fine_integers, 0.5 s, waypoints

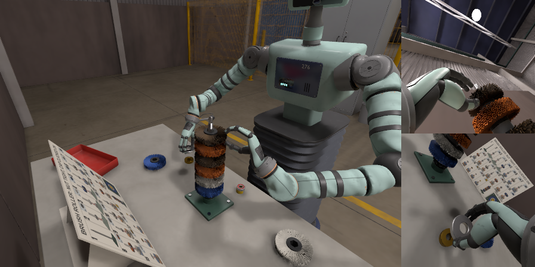R 460 -243 79, 0 0 -100, 94 35 0, 50, tips 13 7 105, 20 70 105, 5 70 105. L 519 56 281, 37 -93 0, 0 0 -100, 28, tips 13 -20 104, 20 -60 105, 5 -60 105. Base. Camera 922 442 585, -54 -70 -46, -79 61 0
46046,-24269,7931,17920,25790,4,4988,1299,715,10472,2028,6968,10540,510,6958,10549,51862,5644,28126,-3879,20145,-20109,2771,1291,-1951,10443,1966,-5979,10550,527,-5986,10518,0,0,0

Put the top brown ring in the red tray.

45408,-24789,2754,17921,25774,-7,3656,1294,1009,10471,2028,6871,10539,510,6860,10549,52488,4211,28094,-3910,20124,-20121,1691,1287,-2519,10446,1966,-5379,10550,527,-5456,10518,-15,-17,-5
